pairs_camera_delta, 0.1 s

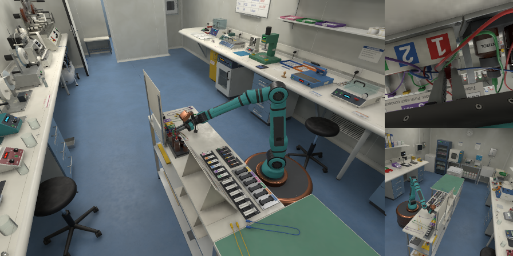R -117 14 1516, -88 43 -18, 41 53 -74, 11. Camera 981, -1 -81 -59

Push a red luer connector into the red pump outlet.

position x=+0 y=+2 z=+2 rotation rx=+0.0 ry=-0.1 rz=-0.1 grip=-11
